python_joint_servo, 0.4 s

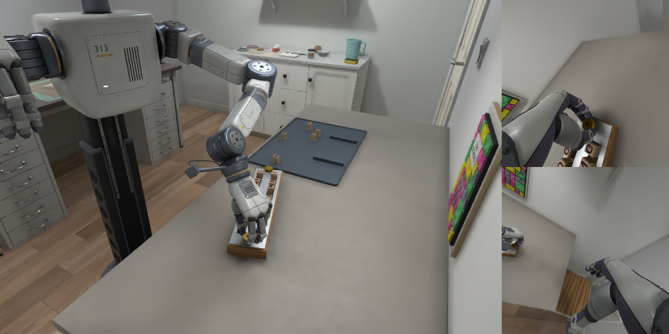R joints 97 74 -62 120 -97 93 -137, 469 -327 1261, 0 0 -100, 100 0 0, 96, tips 15 -12 123, 21 106 124, 4 106 125, -13 107 122, -28 104 102. L joints 74 16 -95 80 42 -60 69, 636 -5 915, 0 1 -100, -99 17 0, 19, tips 16 -30 124, 24 -64 125, 6 -65 125, -10 -40 63, -21 -39 57. Torso joints 772. Base. Camera 1028 -414 1434, -59 63 -50, 73 69 1
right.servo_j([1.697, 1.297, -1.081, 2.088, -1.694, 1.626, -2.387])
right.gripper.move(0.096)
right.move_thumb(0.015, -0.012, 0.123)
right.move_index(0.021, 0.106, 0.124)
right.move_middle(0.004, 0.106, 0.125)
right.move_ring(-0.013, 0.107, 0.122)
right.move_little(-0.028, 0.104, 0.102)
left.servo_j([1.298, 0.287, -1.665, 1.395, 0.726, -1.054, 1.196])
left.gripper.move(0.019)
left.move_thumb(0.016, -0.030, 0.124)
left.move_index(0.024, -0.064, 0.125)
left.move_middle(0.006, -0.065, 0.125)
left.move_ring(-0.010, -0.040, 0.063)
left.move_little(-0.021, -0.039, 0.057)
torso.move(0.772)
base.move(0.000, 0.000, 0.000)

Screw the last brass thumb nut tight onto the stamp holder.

right.servo_j([1.696, 1.297, -1.081, 2.088, -1.695, 1.625, -2.387])
left.servo_j([1.288, 0.234, -1.654, 1.365, 0.683, -1.203, 1.404])
left.gripper.move(0.030)
left.move_thumb(0.015, -0.025, 0.124)
left.move_index(0.024, -0.068, 0.125)
left.move_middle(0.006, -0.070, 0.125)
left.move_ring(-0.010, -0.040, 0.065)
left.move_little(-0.021, -0.039, 0.059)
